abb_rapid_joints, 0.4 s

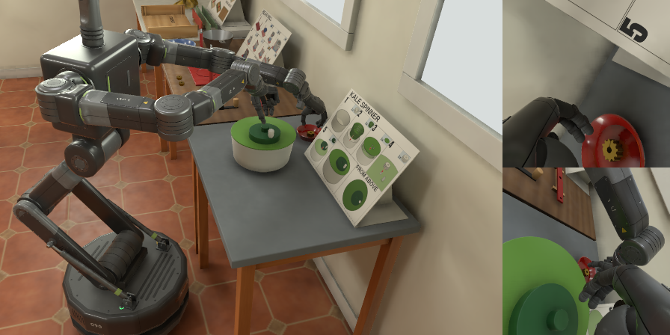R joints 93 1 -84 73 81 -55 -18, 523 175 1000, 32 -2 -95, 7 100 1, 46, tips 15 16 124, 24 77 126, 6 77 126, -10 40 65, -22 39 60. L joints 73 38 -68 54 -139 67 -149, 661 431 863, -13 25 -96, -95 -30 5, 42, tips 15 -18 125, 23 -77 125, 6 -75 125, -10 -40 66, -22 -40 58. Torso joints 278. Base. Camera 771 -1119 1709, -18 80 -58, 97 25 5
T_ROB_R: MoveAbsJ [93.1,1.1,-83.6,73.3,81.0,-55.3,-17.9], vmax, fine, tool0;
T_ROB_R: g_MoveTo 45.9;
T_ROB_R: Set_thumb [14.7,16.3,124.5];
T_ROB_R: Set_index [24.0,77.2,125.6];
T_ROB_R: Set_middle [5.9,77.0,125.7];
T_ROB_R: Set_ring [-10.0,39.6,65.4];
T_ROB_R: Set_little [-21.5,39.1,59.5];
T_ROB_L: MoveAbsJ [73.5,38.5,-67.8,54.4,-139.2,66.8,-148.6], vmax, fine, tool0;
T_ROB_L: g_MoveTo 42.3;
T_ROB_L: Set_thumb [15.1,-18.3,124.7];
T_ROB_L: Set_index [23.4,-76.6,125.1];
T_ROB_L: Set_middle [6.2,-74.6,125.3];
T_ROB_L: Set_ring [-10.1,-40.4,65.6];
T_ROB_L: Set_little [-21.6,-40.4,58.4];
Set_torso [277.8];
Set_base [0.0,0.0,0.0];

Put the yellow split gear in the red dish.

T_ROB_R: MoveAbsJ [99.0,10.0,-80.5,81.7,86.5,-60.6,-18.4], vmax, fine, tool0;
T_ROB_R: g_MoveTo 46.2;
T_ROB_R: Set_thumb [14.6,16.4,124.5];
T_ROB_R: Set_index [24.0,77.5,125.5];
T_ROB_R: Set_middle [5.9,77.0,125.6];
T_ROB_R: Set_ring [-10.1,39.7,65.2];
T_ROB_R: Set_little [-20.9,39.1,58.9];
T_ROB_L: MoveAbsJ [75.3,48.1,-66.4,76.2,-137.3,80.0,-142.8], vmax, fine, tool0;
T_ROB_L: g_MoveTo 41.6;
T_ROB_L: Set_thumb [15.2,-19.2,124.7];
T_ROB_L: Set_index [23.4,-75.1,125.0];
T_ROB_L: Set_middle [6.2,-74.3,125.3];
T_ROB_L: Set_ring [-10.2,-39.9,65.8];
T_ROB_L: Set_little [-21.4,-38.7,59.9];
Set_torso [279.8];
Set_base [-0.1,0.0,0.0];
